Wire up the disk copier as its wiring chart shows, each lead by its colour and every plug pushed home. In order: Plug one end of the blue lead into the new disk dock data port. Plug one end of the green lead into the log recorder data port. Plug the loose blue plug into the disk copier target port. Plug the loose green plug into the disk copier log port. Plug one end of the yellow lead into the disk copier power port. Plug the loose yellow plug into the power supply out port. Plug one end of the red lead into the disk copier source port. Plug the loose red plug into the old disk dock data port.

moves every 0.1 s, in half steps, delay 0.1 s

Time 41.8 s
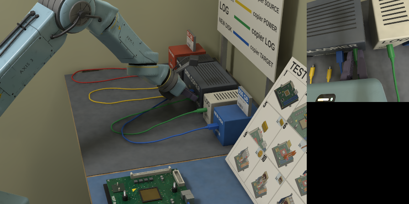C528 R529669566573565523530500405010e454581507

R526502503
R502502500500500500500
R502502500500500498500
hold
hold
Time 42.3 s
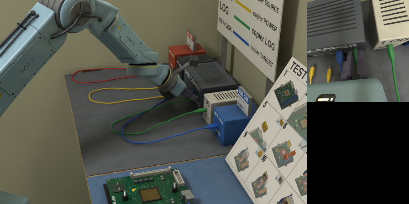C528 R529669566573565523531500405010e454581507

hold
hold
R500500498
R498500498
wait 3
R498500498500500500510
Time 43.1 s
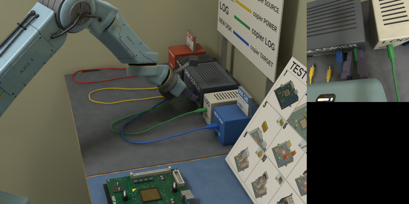C528 R529669566573565523531500405010e454581507

hold
hold
hold
hold
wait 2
R493480496
